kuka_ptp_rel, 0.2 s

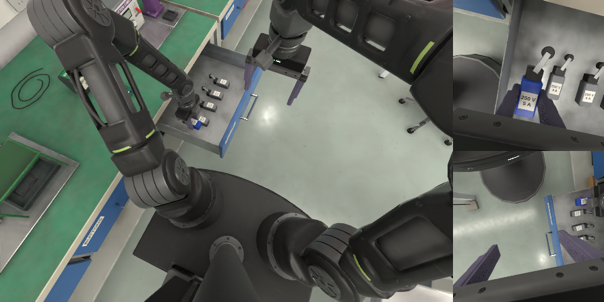R joints -55 22 -13 98 -10 74 47, 387 58 1067, 0 0 -100, 0 100 0, 110. L joints 34 30 7 127 -60 24 -63, 369 335 727, 0 0 -100, 100 0 0, 33. Torso joints 542. Camera 23 24 1524, 33 14 -93, 40 -92 0

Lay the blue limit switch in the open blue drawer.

R: PTP_REL {A1 0.02, A2 0.08, A3 0.00, A4 -0.09, A5 0.02, A6 0.03, A7 -0.03}
L: PTP_REL {A1 -1.11, A2 2.96, A3 -2.19, A4 -1.27, A5 -2.69, A6 -1.83, A7 2.38}
L: GRIP(0.2)
